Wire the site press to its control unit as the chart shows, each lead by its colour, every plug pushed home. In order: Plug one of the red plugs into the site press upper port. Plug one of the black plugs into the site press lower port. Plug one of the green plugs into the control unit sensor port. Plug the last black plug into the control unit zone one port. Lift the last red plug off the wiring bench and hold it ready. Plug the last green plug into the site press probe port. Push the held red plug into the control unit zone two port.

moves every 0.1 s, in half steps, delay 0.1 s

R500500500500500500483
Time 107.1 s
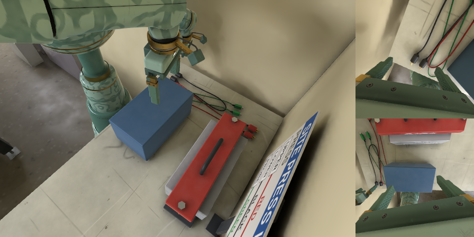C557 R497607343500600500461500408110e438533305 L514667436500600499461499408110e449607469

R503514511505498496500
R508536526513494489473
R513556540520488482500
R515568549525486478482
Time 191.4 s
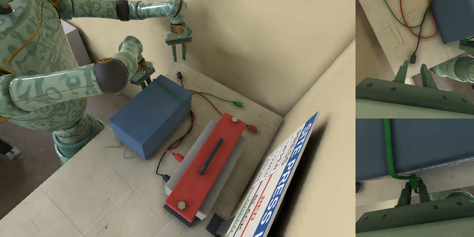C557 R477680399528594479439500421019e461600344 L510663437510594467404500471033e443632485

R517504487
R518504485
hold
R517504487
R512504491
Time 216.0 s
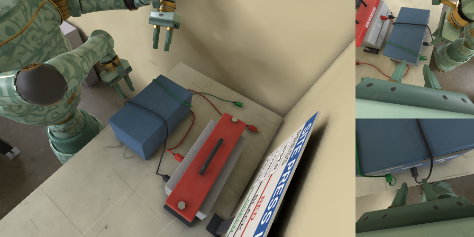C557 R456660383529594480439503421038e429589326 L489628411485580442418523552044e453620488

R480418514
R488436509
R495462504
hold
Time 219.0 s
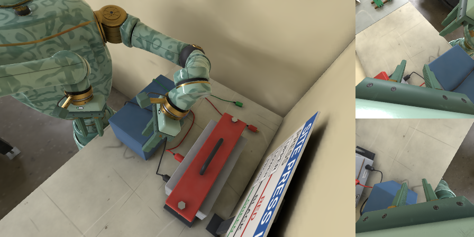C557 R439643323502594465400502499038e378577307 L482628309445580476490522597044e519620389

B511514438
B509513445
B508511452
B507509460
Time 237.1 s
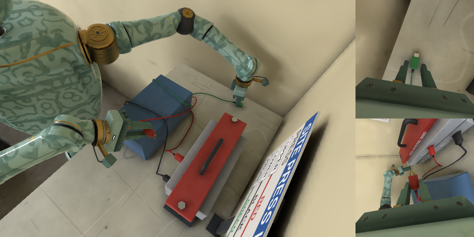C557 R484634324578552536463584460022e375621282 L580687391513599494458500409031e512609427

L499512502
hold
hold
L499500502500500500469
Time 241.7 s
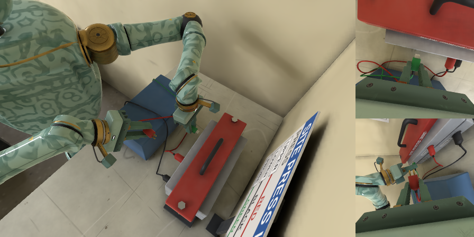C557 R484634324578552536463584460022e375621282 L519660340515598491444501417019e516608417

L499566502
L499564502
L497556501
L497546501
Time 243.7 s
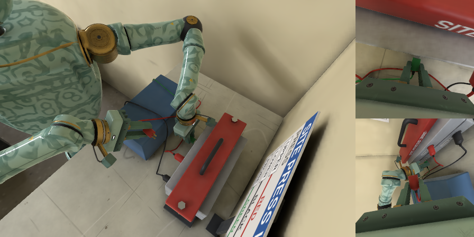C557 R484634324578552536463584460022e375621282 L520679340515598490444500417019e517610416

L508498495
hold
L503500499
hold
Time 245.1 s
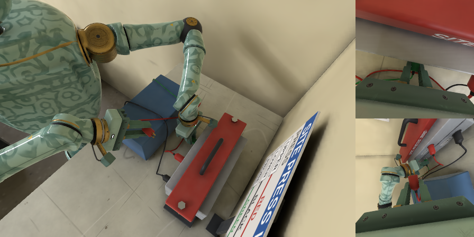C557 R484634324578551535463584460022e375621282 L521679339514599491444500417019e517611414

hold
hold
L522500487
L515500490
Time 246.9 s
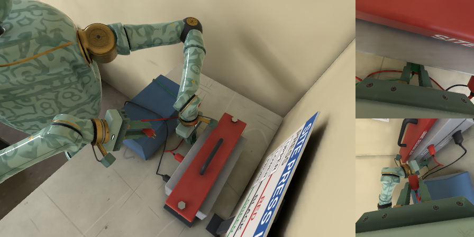C557 R484634324578551535463584460022e375621282 L522679339514599490444500417019e517611414

L523500486
L526500483
L529500482
L530500481
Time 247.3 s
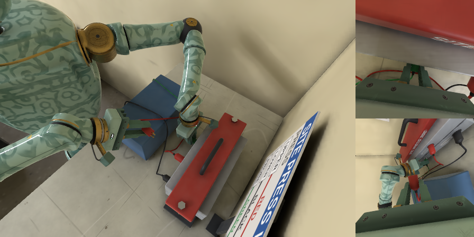C557 R483634324578551535463584460022e375621282 L522679339513599491444500417019e517611413

L526500483
L522498487
L515498490
L511498493
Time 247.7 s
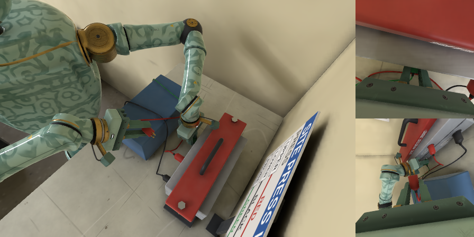C557 R484634324578551535463584460022e375621282 L522679338513599491444500417019e517611413

L508498495
L504498498
L500496500
L497496501
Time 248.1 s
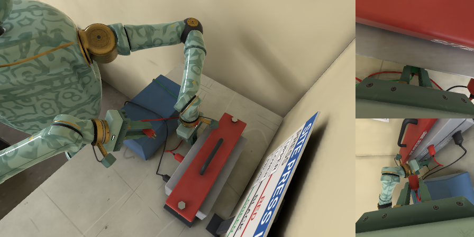C557 R484634324578552535463584460022e375621282 L522679338515598490444500417019e517611414

hold
hold
L499500502
hold
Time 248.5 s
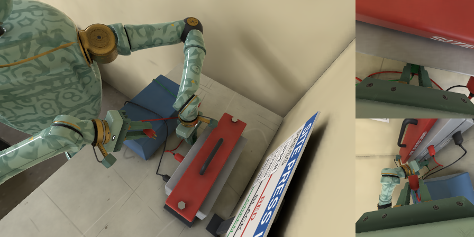C557 R484634324578552535463584460022e375621282 L522679338516598489444500417019e517610415

hold
L498502503504500505500
L495504504507502509500
L495504504
hold
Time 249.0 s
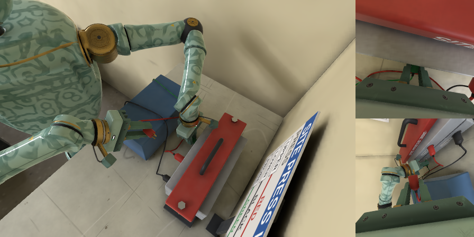C557 R484634324578552535463584460022e375621282 L522680339512599492444500417019e517611414

hold
hold
hold
L502500501
L503500499
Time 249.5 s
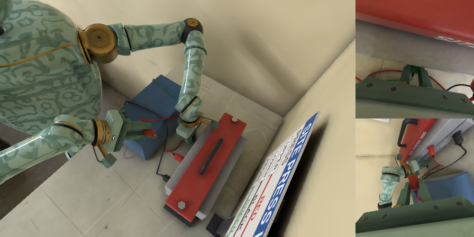C557 R484634324578552536463584460022e375621282 L521680339512599492443500418019e517611414

L507500497
L508500495
L509500493
L509500493
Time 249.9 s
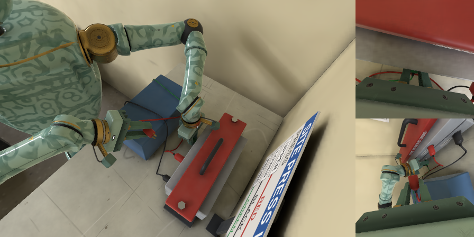C557 R484634324578552535463584460022e375621282 L523680338512599492443500418019e517611413

L508500495500500500500
hold
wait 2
L507500497
L510500494
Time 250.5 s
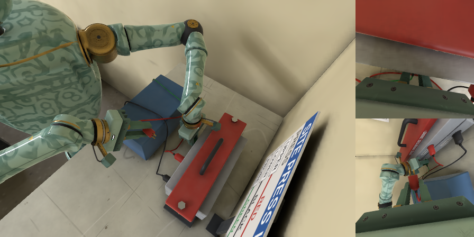C557 R484634324578552536463584460022e375621282 L523680338511599492443500418019e517612413

L514500492
L518500490
L519500488
L518500490
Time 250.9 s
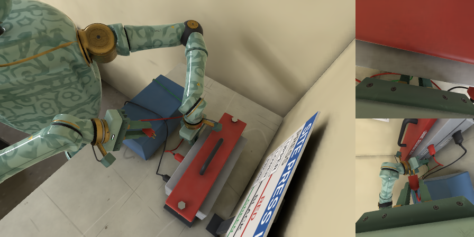C557 R484634324578551535463584460022e375621282 L524680337510599493443500418019e518612412

L519500488
hold
L517500491498500496500
L513502494
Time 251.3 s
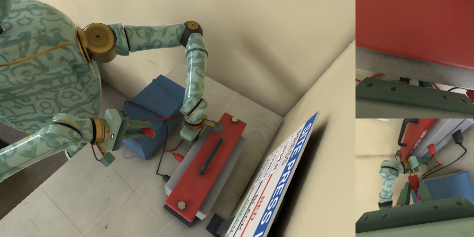C557 R483634324578551535463584460022e375621282 L524680337510599493443500418019e518613411

L509502496
L505500499
L502500501
L499500502
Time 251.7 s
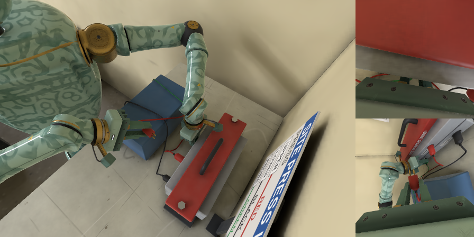C557 R484634324578552535463584460022e375621282 L524680337510599493444500417019e518612412

L496500502
hold
hold
L496500502500500500516
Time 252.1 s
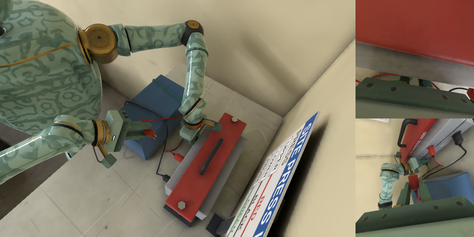C557 R484634323578552535463584460022e375621282 L524680337512599492443500418019e518612412

hold
hold
hold
hold
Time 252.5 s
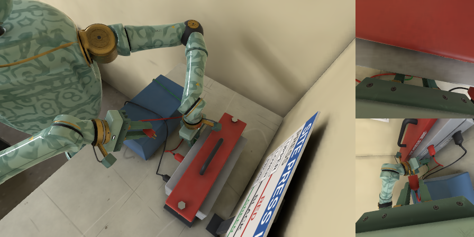C557 R484634324578552536463584460022e375621282 L524680338512599492443500418035e518612413

hold
L500498500
L499476502
L496446502
L494416506
L490396508
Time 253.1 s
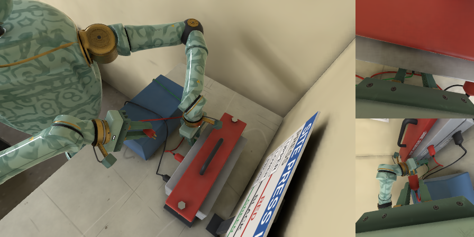C557 R484634324578552536463584460022e375621282 L524675338512599492444500417035e517611414

L495390525
L500396547502500501500
L509416571e476482560
L514440590e462480575
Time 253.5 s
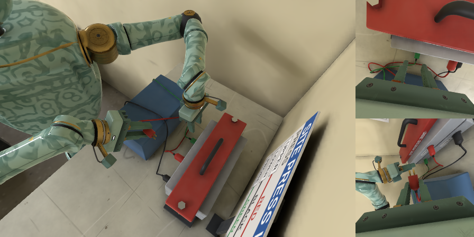C557 R484634324578552536463584460022e375621282 L523652345512599492443500418035e514605423

L516458594e454480580
L516468586e454482573
L513476568
L509482555
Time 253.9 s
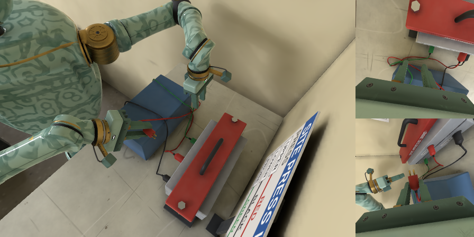C557 R484634324578552536463584460022e375621282 L526644361511599491443499418035e507602435

L506488534
L502494515
hold
hold
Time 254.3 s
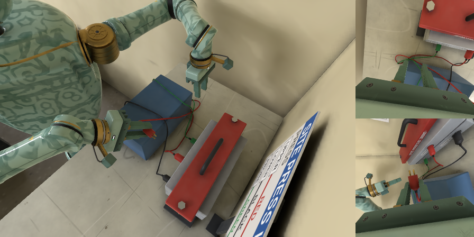C557 R484634324578552536463584460022e375621282 L527641368511599492443500418035e502601441

L500500500
R498498499 L499500497
R498498496 L500500493 B499500502
R498500492500502500500 L500498488 B499500504
R497500489 L501498487500502500500 B498500505
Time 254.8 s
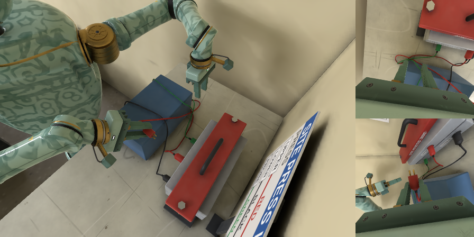C557 R484634324578552536463584460022e374621282 L527641368511599492443500418035e502601440

R496500484500502500500 L500500481500504500500 B497500507
R493498480500504500500 L500500477500504500500 B496500509
R493498477500504500500 L500498472500504500500 B495499510
R494498475500506500500 L500498465500504500500 B495499511
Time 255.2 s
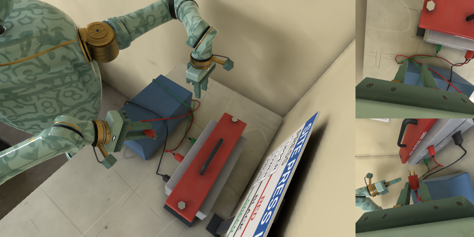C557 R484634323578552536463584460022e374621282 L528641368511599492443500418035e504601441

R492498470500506500500 L500498461500506500500 B494500513
R493498465500506500500 L501500459498506499500 B494500515
R493500465500506500500 L501500456498506499500 B493500516
R489500463500506500500 L499498451500506500500 B492500517
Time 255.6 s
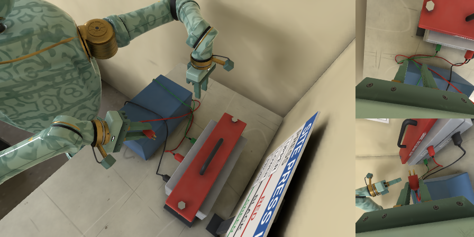C557 R484634323578552535463584460022e374621282 L528641368511599492443500418035e505602441

R488498458500508500500 L500500446500508500500 B492500519
R489498456500508500500 L502500443500508500500 B491499520
R491498453500508500500 L503500441498508499500 B491499521
R488500451500508500500 L500498437498508499500 B490500522
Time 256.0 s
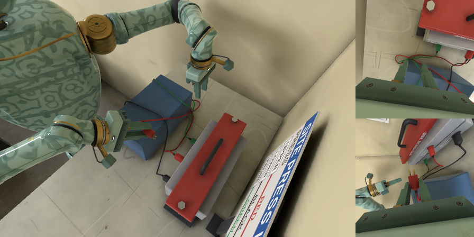C557 R484634323578552535463584460022e374621282 L528641368511599493443500418035e507605440

R487498448500510500500 L501498436500510500500 B490500523
R489500449500510500500 L501500433500510500500 B490499523
R488498446500510500500 L500500430498510499500 B490499524
R484500444500510500500 L499498427499510497500 B489500524
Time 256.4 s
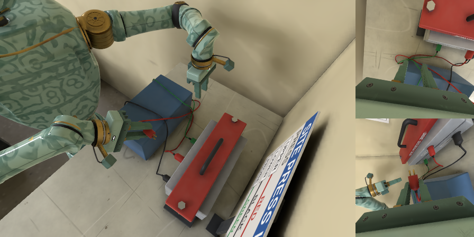C557 R484634323578552535463584460022e374621282 L528641368510599493443500418035e508610439

R486500445500510500500 L501498428500510500500 B489500525
R486500445500510500500 L503498429500510500500 B489499525
R487498441500510500500 L501500428498510499500 B489499526
R486498442500510500500 L499500427499510497500 B488499526
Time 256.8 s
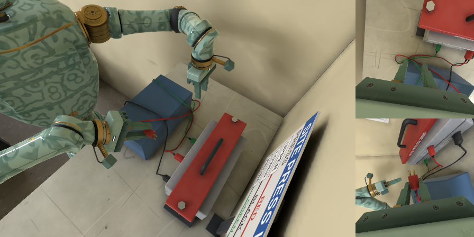C557 R484634323578552535463584460022e374621282 L528641367510599493443500418035e506614437

R487498443498510499500 L501498428498510499500 B488500526
R486498445498510499500 L501498428498510499500 B489500525
R487498443500510500500 L501500428500510500500 B489499525
R487500443502510501500 L501500428500510500500 B489499525
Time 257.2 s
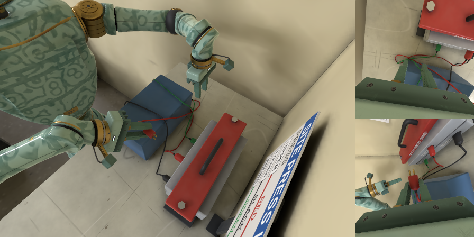C557 R484634323578551535463584460022e374621283 L528641368511599492443500418035e503615436

R486500445500510500500 L500498430499508497500 B489500524
R488498451500508500500 L501498436499508497500 B490500523
R488498451500508500500e478506487 L501500436498510499500 B490499523
R489500449500510500500 L501498436498510499500 B490499522
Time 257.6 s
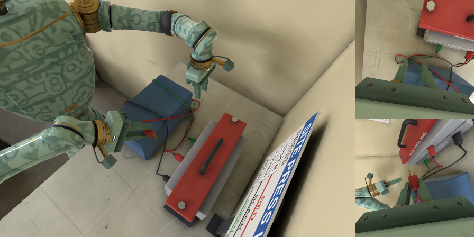C557 R485634323578551536463584460022e374621283 L528641368511599493444500417035e499615434

R488500451500510500500 L499498439500508500500 B491500521
R489498456500508500500 L501498444500508500500 B491500520
R491500460500506500500 L501502447498508499500 B492499520
R491500460500506500500 L500500449498506499500 B492499518
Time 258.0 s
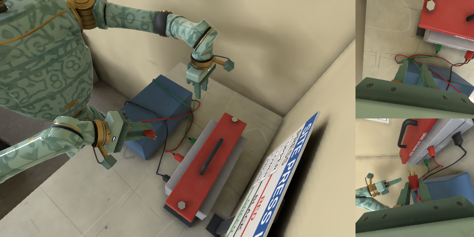C557 R485634323578551536463584460022e374622284 L528642368510599493443500418035e492615431

R490498462500506500500 L500496453499506497500 B493500517
R490498466500506500500 L500498458499506497500 B493500515
R493498473500506500500 L501500463498506499500 B494500514
R493500473500506500500 L500500465500504500500 B494500512
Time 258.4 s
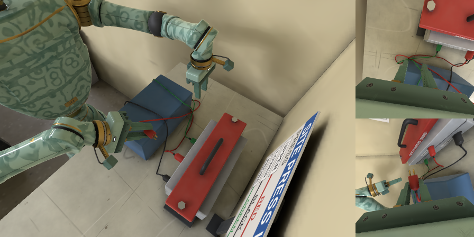C557 R485634323578551536463584460022e374621284 L528641368511599492444500417035e488614430

R494500475 L500498469500504500500 B495500511
R493498480500504500500 L501498475500504500500 B496500509
R496498484 L501498479 B497500508
R498498487498502499500 L500500484501502498500 B497500506
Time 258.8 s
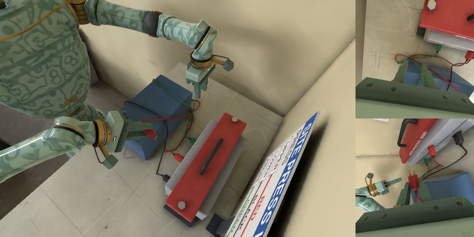C557 R485634323578551536463584460022e374621284 L528641368511599492444500417035e484613428

R498498492500502500500 L499498490 B498500504
R496498495 L499498495498502499500 B499500502
hold
L500500500500500500500
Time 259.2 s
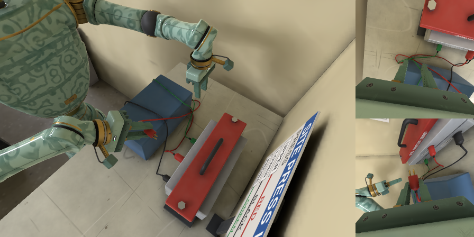C557 R485634323578551536463584460022e374621284 L528641368511599492444500417035e482613427

hold
hold
hold
R488480523491504511500
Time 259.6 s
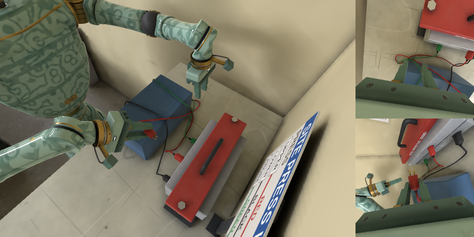C557 R485634323578552536463584460022e374621284 L528641368511599492444500417035e482613427

R476462544482508522500
R468450558475512530500
R467448559476514532500
R467446559476514532500
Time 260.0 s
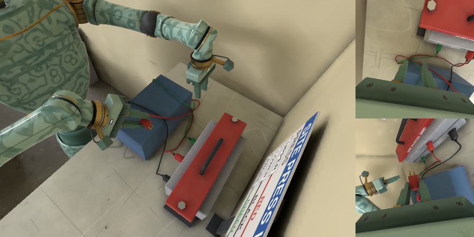C557 R480627332570567524448572453022e381604288 L528641368511599492444500417035e482612427

R465448558476512532500
R459452561474512531500
R454458566473512533500
R447472569475512534500
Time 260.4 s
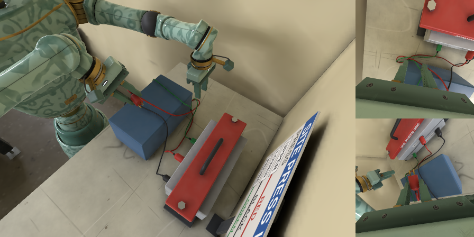C557 R473617345555584505430549449022e388582300 L528641368511599493444500417035e482613427

R443484568476512532500
R438494568476512532500
R436502569476512532500
R436506569476512532500
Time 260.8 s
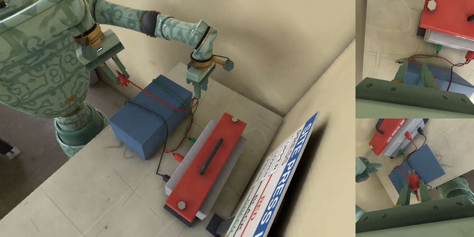C557 R463614357536592488418525449022e392571313 L528641368511599493444500417035e482613427

R437506567478512529500
R445504560485508521500
R457502549493504512500
R474502528e506500517
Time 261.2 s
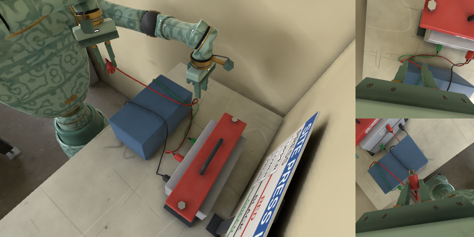C557 R450615371516595472411501454022e396563331 L528641368511599492444500417035e482613427

Re505506503
R499500502500500500500
hold
hold
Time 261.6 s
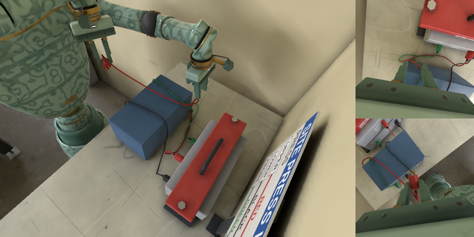C557 R447616375513595471411499455022e397564334 L528641368511599492444500417035e483613427

R497502501
R489526503
R481556505
R476584504
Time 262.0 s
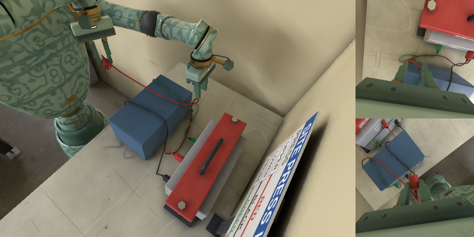C557 R446618375514595470411499455022e397564333 L528641368511599492444500417035e482613427

R478602501
R483610494
R486612489e526570472
R488610486
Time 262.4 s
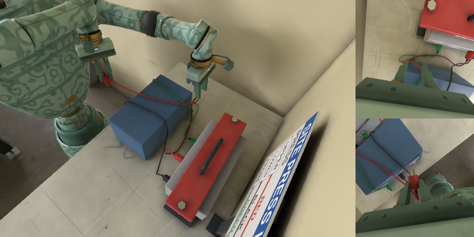C557 R443638375514594470411498455022e402574329 L528641368511599492444500417035e482613427

R490608482
R490596482
R490584482501496498500
R491570480503480499500
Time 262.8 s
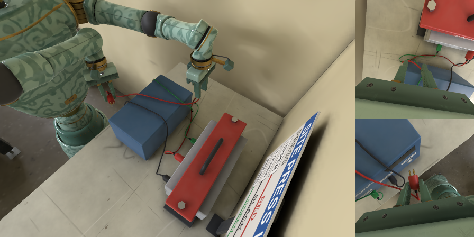C557 R441660372513594470411498455022e406588325 L528641368511599492444500417035e482613427

R491560480502460501500
R494554478502452501500
R499550478500454500500e490530466
R508538479500464500500
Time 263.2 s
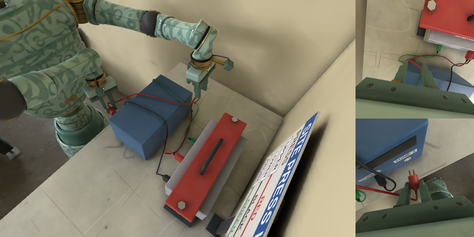C557 R439674367520595475424499435022e405595319 L528641368511599492444500417035e482613427

R514524480498474499500
R512510488498486499500
hold
hold
